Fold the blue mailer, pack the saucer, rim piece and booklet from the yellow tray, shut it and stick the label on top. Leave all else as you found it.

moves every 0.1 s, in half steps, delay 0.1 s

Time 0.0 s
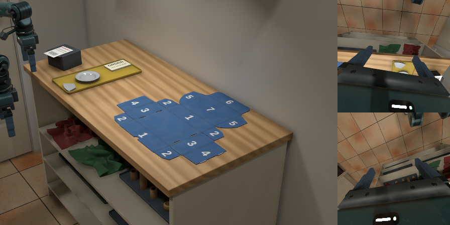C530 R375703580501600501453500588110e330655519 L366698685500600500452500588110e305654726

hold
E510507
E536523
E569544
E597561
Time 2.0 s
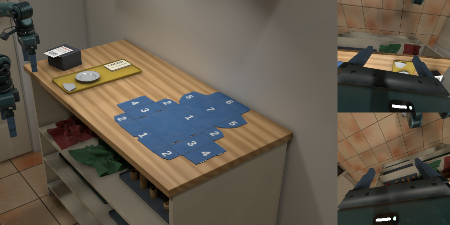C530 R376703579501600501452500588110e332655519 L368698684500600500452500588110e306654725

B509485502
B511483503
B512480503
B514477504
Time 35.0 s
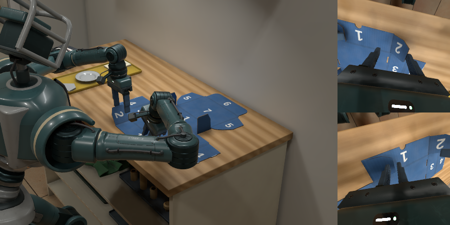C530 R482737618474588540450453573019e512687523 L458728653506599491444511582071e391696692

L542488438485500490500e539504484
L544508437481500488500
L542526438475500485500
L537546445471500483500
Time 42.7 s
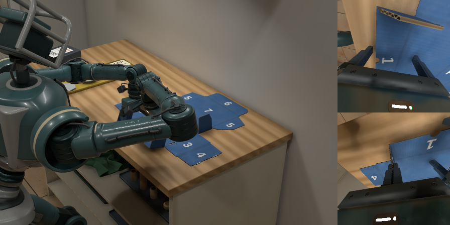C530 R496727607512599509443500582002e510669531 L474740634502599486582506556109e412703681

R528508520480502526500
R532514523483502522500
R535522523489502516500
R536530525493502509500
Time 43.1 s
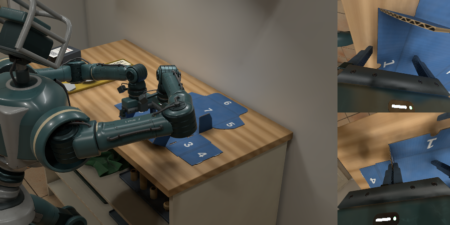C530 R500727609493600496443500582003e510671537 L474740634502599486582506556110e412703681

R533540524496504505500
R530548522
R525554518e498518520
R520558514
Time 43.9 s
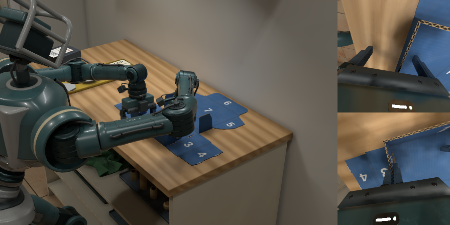C530 R510736616487599493444499583003e509677546 L474740634502599486583506556109e412703681

hold
L499506498
L503490501
L517482506
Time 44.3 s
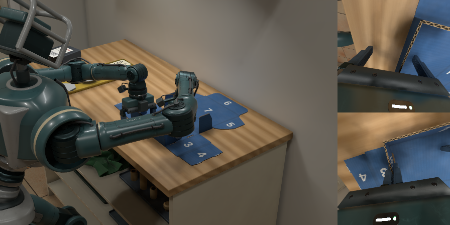C530 R510737616488599493444499583003e509677546 L474740634501599485583508556109e412703681

L536486518
L549494524498498501500
L553500526
L553502526500498500500
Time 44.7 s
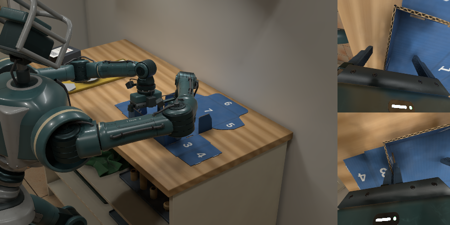C530 R510737616487599492444499583002e509677546 L484738638499599483582510556109e417700677

L553502526500496500500
L543506521
L524514513
L511520507
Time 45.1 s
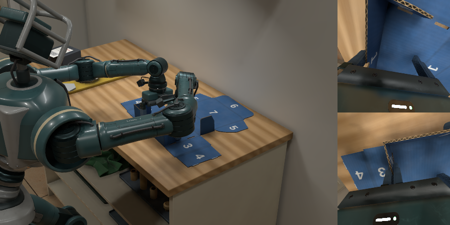C530 R510737616487599492444499583002e509677546 L492739642499599483581511558110e422698673

L506524506
L505522504
hold
R499510498499498498510 L503520505
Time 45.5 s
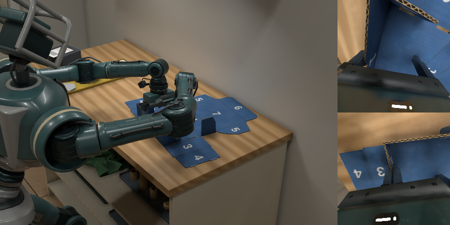C530 R509737616488599492444499583002e509677546 L493740642501599484581509558109e422699673

R499508498499498498508
R499502498502500499515
R503494501502500499500
R511488507502500496519
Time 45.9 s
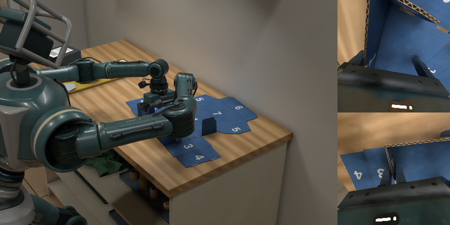C530 R509738616488599493444499583017e509677546 L493740643502599485581508558109e422699673

R527480521503500493500
R543474533507500491514
R553478538509498488500
R566484547510498485500
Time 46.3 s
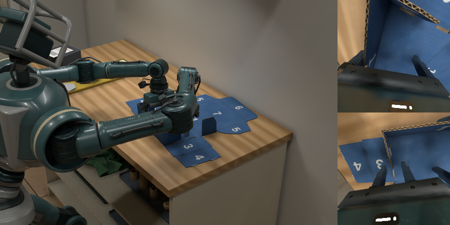C530 R517733621495600497443500582042e508675549 L493740643502599485581507558109e422699673

R579488558511498484500e483494545
R585492561513498483500e480496552
R581496557513498483500 Le502500499
R568500548510500485500
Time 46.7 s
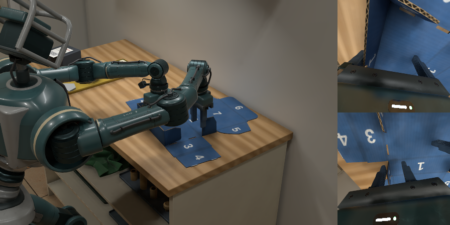C530 R531730631505600504442499582042e505675557 L493740643502599485581507558109e422699673

R553502538509500488500
R537502527507500491500
hold
hold
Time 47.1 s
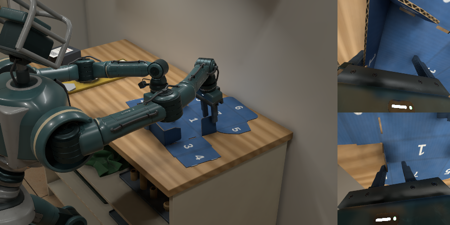C530 R541730638512599509442499582042e501676565 L493740643502599485581507558109e422698673

R503504501
hold
hold
R507502491498506501491 L502518503497500507492
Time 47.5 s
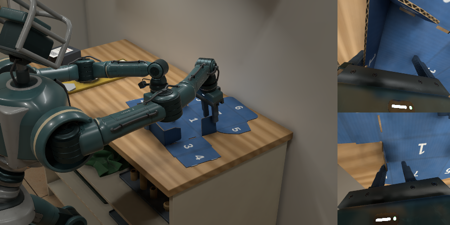C530 R541730638512599509442499582042e501676566 L493740643502599485581507558109e422698673

R514502480498514504500 L505518504
R519502473498520504500 L508518505496500505491
R517504474498520504491 L508518505
R511504484 L509518507
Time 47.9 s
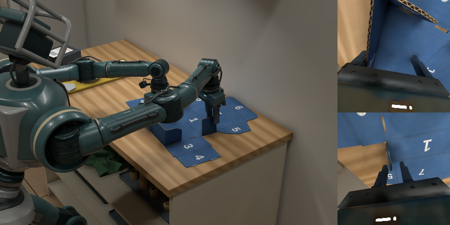C530 R543730634512599507451500587029e502676564 L494740643502599485581507558102e422698673

R507504496498504501495 L509518507494500506491
hold
R504506502498500501493
L507518508497498507491
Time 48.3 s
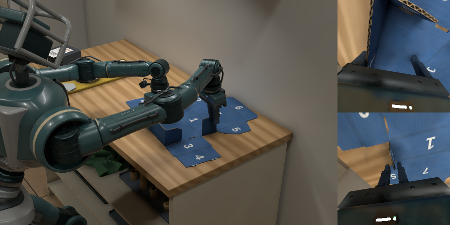C530 R544730632511599506454500589013e502676563 L494740643502599485582508557100e423698672

hold
hold
R504506502501500502496
hold
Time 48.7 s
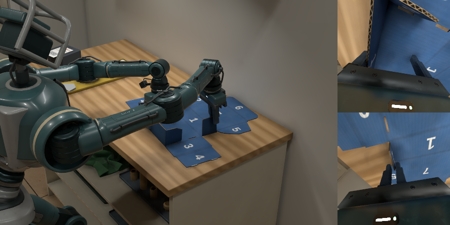C530 R544730632511599505454500589009e502677563 L494740643501599485582508557099e423698672

R504506502
hold
R504504502500500500497
hold
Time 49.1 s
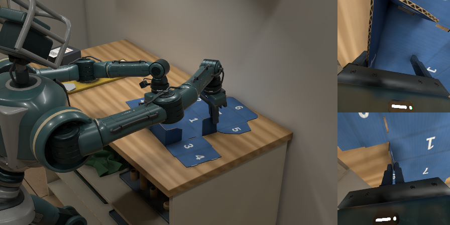C530 R544730632511599506454499589004e502677563 L494740643501599485582508557099e423698672

R504506502498500501497
hold
hold
hold
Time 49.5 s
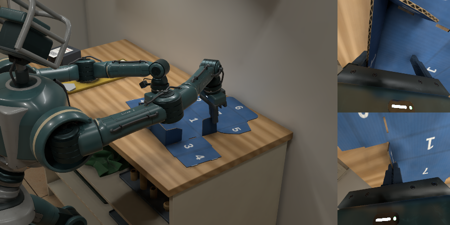C530 R544730632511599506454500589002e502677564 L494740643501599485582508557099e423698672

R502502499503500493500
R495494496509500480500
R488490491514500473500e529470424
R484490489515500470500e522468428 L509518511
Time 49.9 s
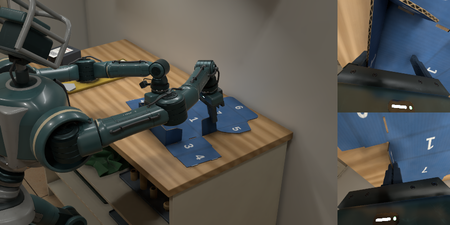C530 R543728632521597511454500589002e505675558 L494740643501599485582508557098e423698672

R481492488514500473500
R477494488514500473500 L506518510496496505504
R474496488514500473500 L505518509
R471498487514498473500
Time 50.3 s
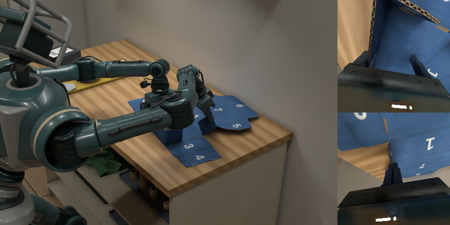C530 R540725630543588522455500589002e508670545 L495740643502599484583507556097e423698672

R467502487511498479500
R461506486508498486500e501490478
R459514483505498492500
R459522483502496496500
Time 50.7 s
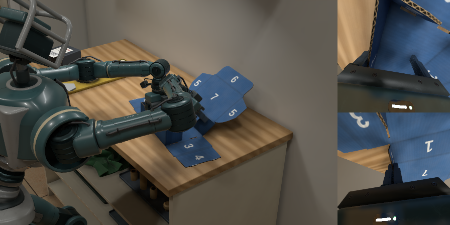C530 R534724627558576529455500589003e509668538 L495740644502599484583507556096e423698672

R462530483501496497500
R464540487499498498500
R467546487499498498500
R472554489499498498500
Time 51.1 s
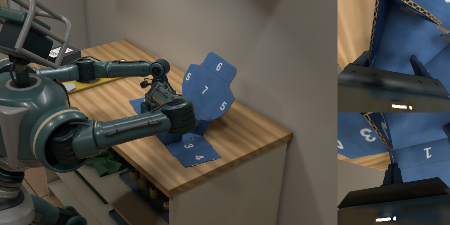C530 R527727623564570532455499590003e510669535 L495740644503599484582507556096e423698672

R478558490499496498500
R481562492501496497500e502524508
R488554496502498496500
R497536499503500493500
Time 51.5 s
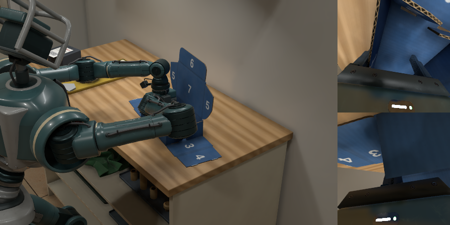C530 R523733621567565535455499589003e510672535 L495740644503599485582507557095e423698672

R498534501500498496500
hold
R498536501496498500500
hold
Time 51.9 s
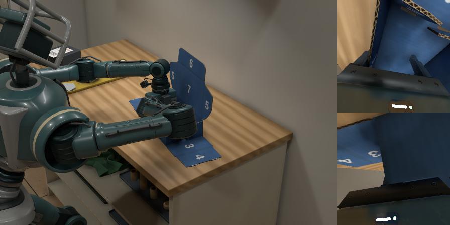C530 R523733621570562536455499589002e510673536 L495740644503599484582507557095e423698672

R497536499497498502500
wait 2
R495536499497492502500 L493516497498492508500
R492536498497488502500 L488516491497488507500
R491536496495484503500 L480516486496486509500
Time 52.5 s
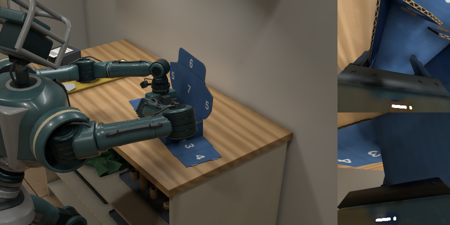C530 R523733621570561537454499589002e510673535 L495740644503599485581506558095e423698672

R489536497495484503500 L479516485496486509500
R490536495495484503500 L478516483495486508500
R488536496496484505500 L478516483495486508500
R488536496496484505500 L480516482495488508500
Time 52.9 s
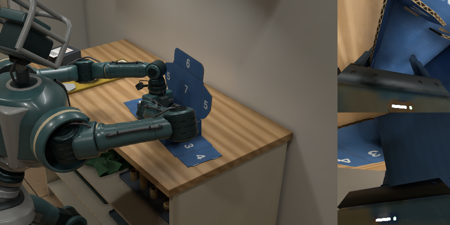C530 R522733621567561543447499585003e511673532 L492740641504599486575506565093e421699674

R488536496493486504500 L481516484495488508500
R490534495493488504500 L486516488
hold
hold
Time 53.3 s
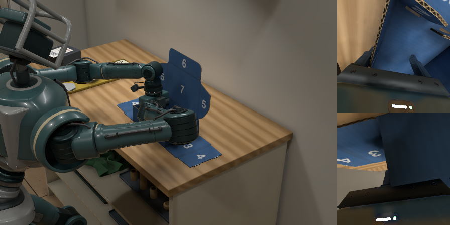C530 R520733621564561548441499580003e511673529 L490740639505599486570507571093e419700675

L494516494494500506500
hold
L492510495
L490474499
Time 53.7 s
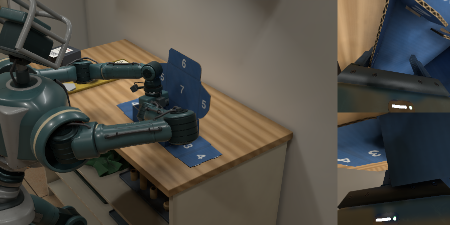C530 R520733621564561548440499580002e511673529 L489740639505599485570507571093e419700675

L485434507
L482408525
L475410540498496501497e477446528
L468424556492486502500e462454537
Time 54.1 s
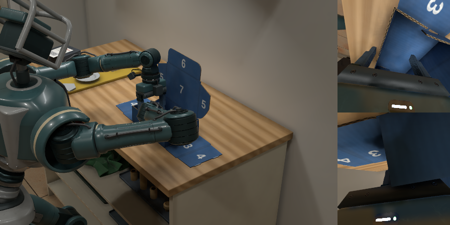C530 R520733621563561548440499580002e511673529 L486727642503599483570510571092e418695677

L465442563484474505486e452462541
L466462565480464505500
L468474563477460504484
L468488563475458506500
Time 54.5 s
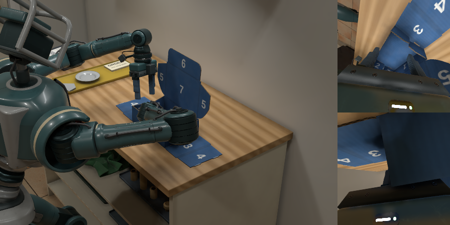C530 R520733621563561548440499580002e511673529 L479715655505596473554520582072e409688685

L469496565475458506484
L472500566477460504500
R495534496496498505500 L472506566477460504485
R497534495499498505500 L472512566477458504500
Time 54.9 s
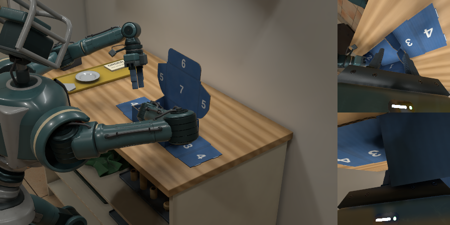C530 R520733621563561548440499580002e511673529 L472713668513590459527536589048e397691691

R497534495501498509500 L474518565477458504485e440514517
R497534495503498510500 L475522564477460504500
R497534495503498510500 L475526564477460504484
R497534495503498510500e503512486 L477532563477460504500
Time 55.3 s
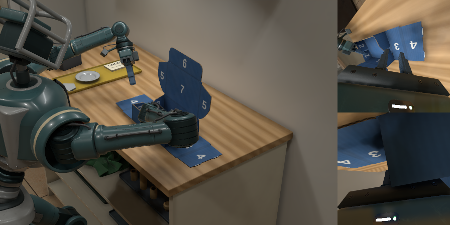C530 R520733621562560550440494580002e511674527 L466717682524583450499552585024e385694695

R497534495503496510500e502510487 L478536560477460504487
R495534496501496509500 L483544557477458504500
L485552553477460504493
L490560541483470503500
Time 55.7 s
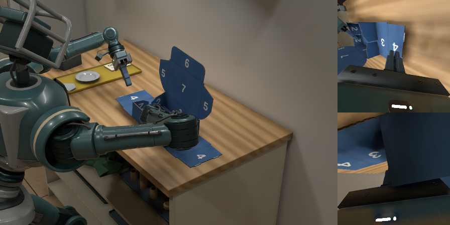C530 R521733620560560553440490579002e511674525 L461725694537575446473565571000e374698696

L494566529490482503500
L503560512
L507548500498498501500
L506528494
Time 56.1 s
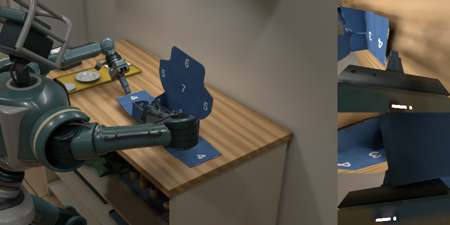C530 R521733620560560553440490579002e511674524 L460738699542572445464569563000e371704695

hold
hold
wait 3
L504502502
hold
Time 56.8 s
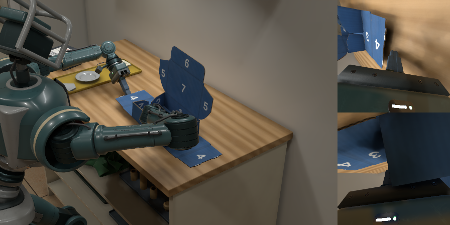C530 R521733620560560553440490579002e511674524 L460739698542572445464569563000e371705694

hold
hold
L509504488
L515502475500498500500
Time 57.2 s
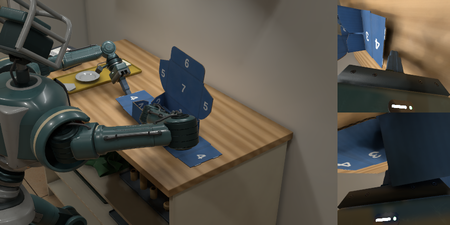C530 R521733620560560553440490579002e511674524 L461739698543572445464569563000e371705694

L516496469
L513488476
L512478481497500499500
R495534499496498505500 L513466483496500498500
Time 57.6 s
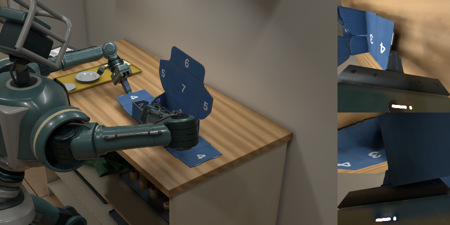C530 R521733620560560553440490579002e511674524 L463737693543572446463569563000e371705694

R495534499492498502500 L515460482
R495534499487498498500 L517458478500500500512e508482505
R493534500484498496500 L520462474
R495534499484498496500 L522466470500502500525
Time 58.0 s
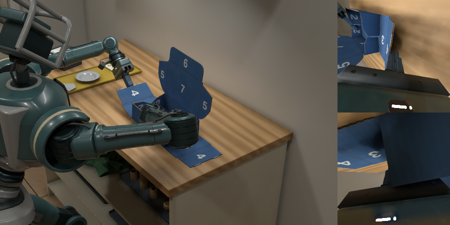C530 R520733620561560551440494580002e511673526 L466729689544571445464570562004e372703695

L524472469505500504500
L524478469510500508519
L524480467516498511500
L526484466521498515515
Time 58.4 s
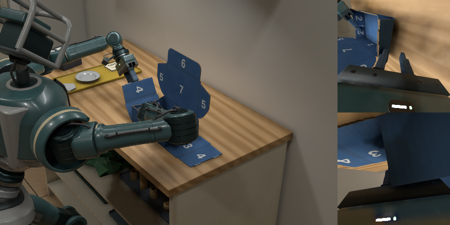C530 R520733621563561548440499580002e511672529 L471722681541577451460564566037e378699695

L526486466527498519500
L525488468530498519513
L526490473533498515500
L528490476535496507503
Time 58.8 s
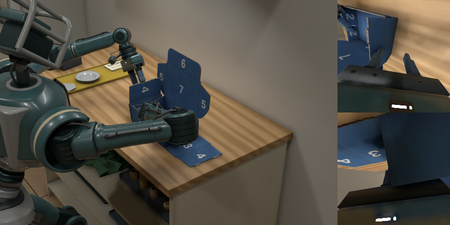C530 R520733621563561549440499580002e511672529 L475719675532589466453546576058e385694695

L530490480537496499500
L531490481535496493500
L534496482533494489500e522478494
L535504481532492488500
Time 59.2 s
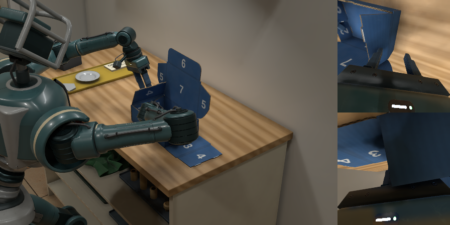C530 R520733621563561549440498580002e511673528 L481717671534594491451525584059e393689693

L535512481534492487500
L535520481534492487500
L532530483531492486500
L528540488528492488500
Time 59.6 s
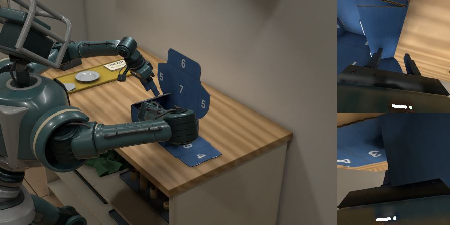C530 R520733621563561548440499580002e511672529 L488720666543588519448507585059e400687690

L519548496523492491500
L510552505516494495496
L502558511508496498500
L496562516503498501496
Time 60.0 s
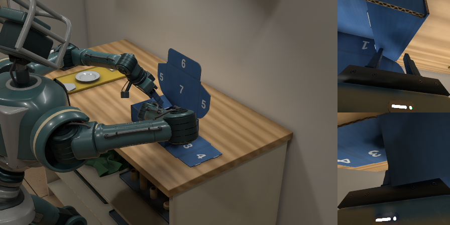C530 R520733621563561549440499580002e511672529 L490728666547582532444500583056e402691689

L493558516
L491552517e486518504
L494538513e490508503
hold
